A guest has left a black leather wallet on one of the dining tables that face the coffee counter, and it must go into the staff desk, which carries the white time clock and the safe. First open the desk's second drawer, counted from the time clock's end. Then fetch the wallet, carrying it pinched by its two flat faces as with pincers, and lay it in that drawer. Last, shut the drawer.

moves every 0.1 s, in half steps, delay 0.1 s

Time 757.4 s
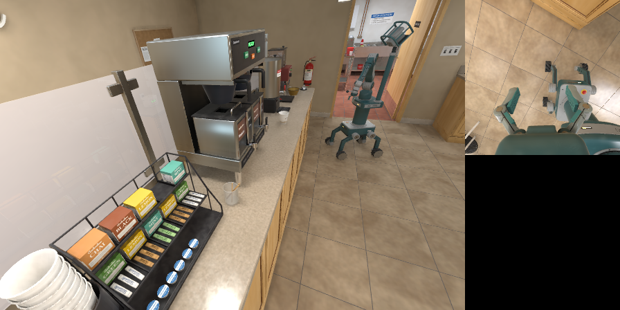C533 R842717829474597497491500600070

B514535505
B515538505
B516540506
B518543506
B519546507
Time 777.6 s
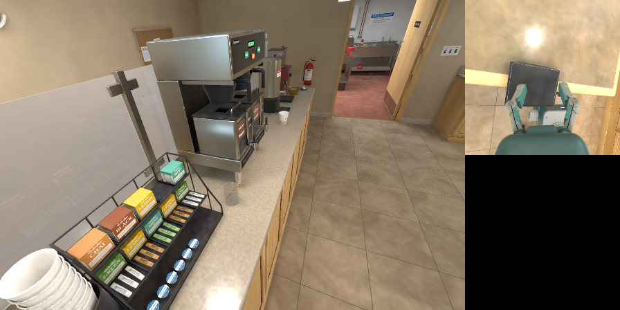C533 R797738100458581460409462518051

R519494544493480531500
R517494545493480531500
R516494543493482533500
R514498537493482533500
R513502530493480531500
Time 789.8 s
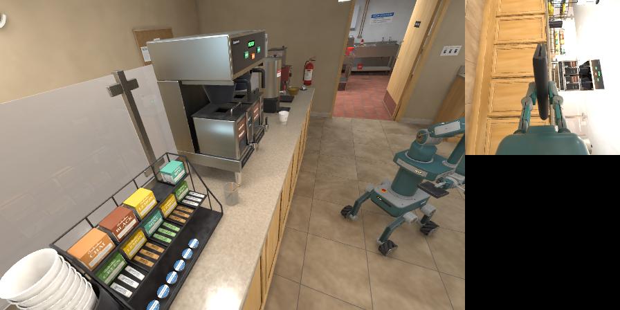C533 R779721459405500469500400500017

hold
B499498500
B497495500
B495491499
B494487498
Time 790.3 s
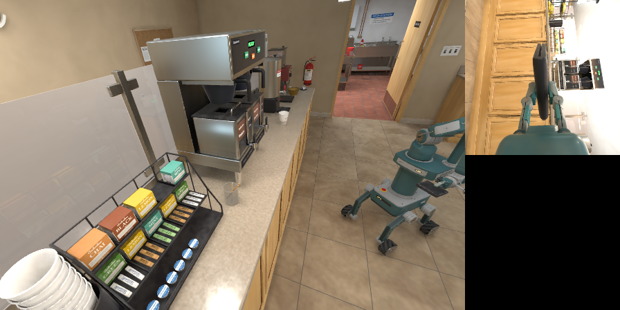C533 R779721461405500470500400500017

B492484498
B491482498
B489479498
B488476497
B486473497
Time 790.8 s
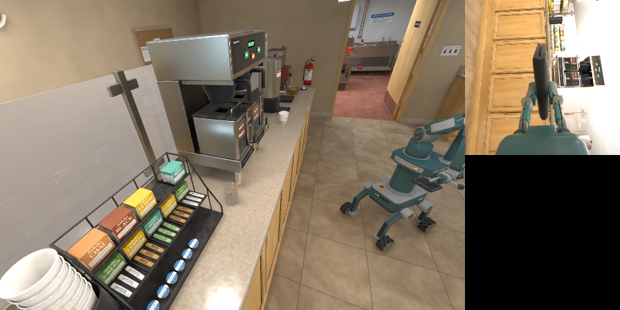C533 R780721473405500470500400500017

B485470496
B483467496
B482465496
B480462495
B479459495
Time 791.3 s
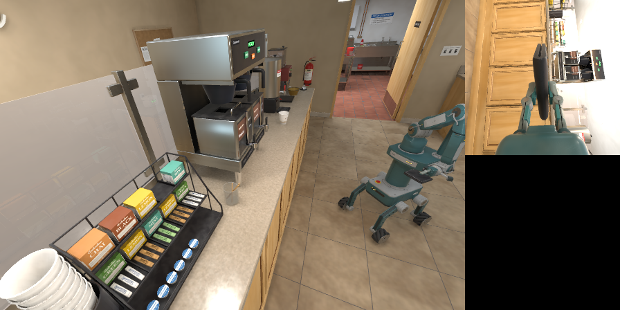C533 R782721493404500472500400500017

B478456495
B477454495
B475452494
B474450494
B473448494
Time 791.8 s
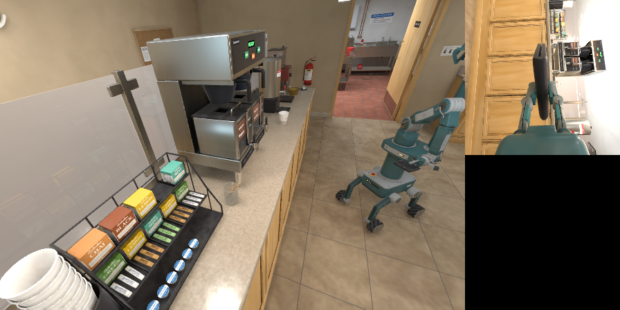C533 R785721521404500474500400500017

B472446493
B471443493
B470441493
B470440493
B469439493
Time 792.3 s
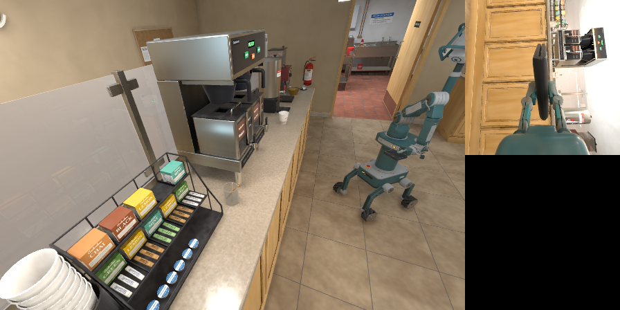C533 R789721557403500476500400500017

B468438493
B467436492
B466435492
B466434492
B466433492
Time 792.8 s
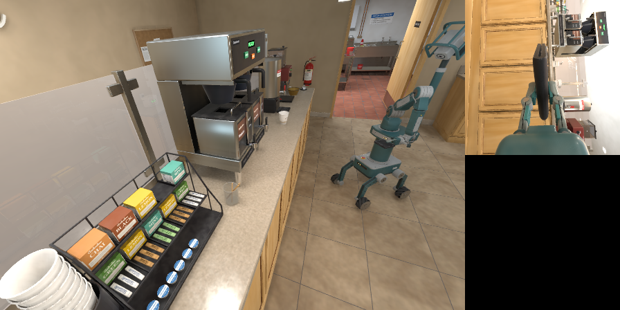C533 R796721596402500479500400500017

B466432492
B465432492
B464431492
B464431492
B465432491
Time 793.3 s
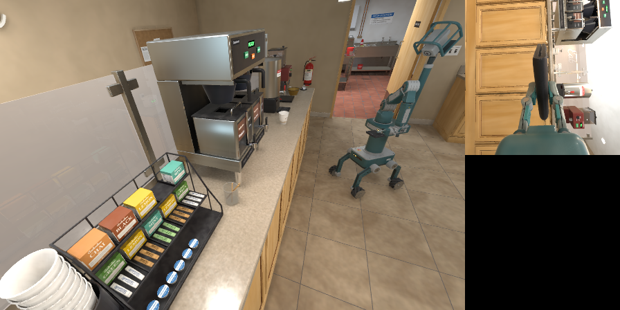C533 R804721638402500482500400500017

B465432491
B465432492
B465432492
B465432492
B465432492
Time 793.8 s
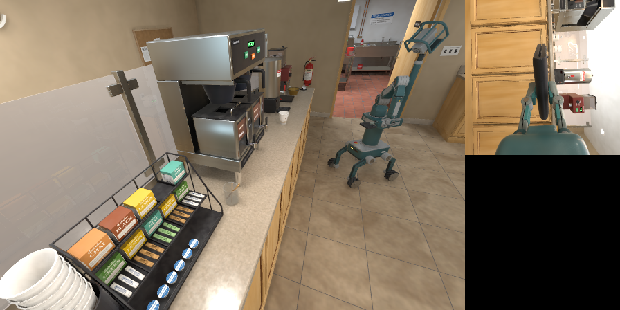C533 R813721680401500485500400500017

B466434492
B467435492
B468436492
B468437493
B468439493
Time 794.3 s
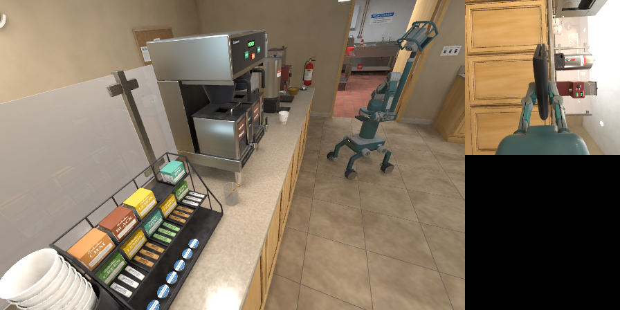C533 R823721721401500488500400500017

B469440493
B470442493
B471444493
B472445493
B473447494
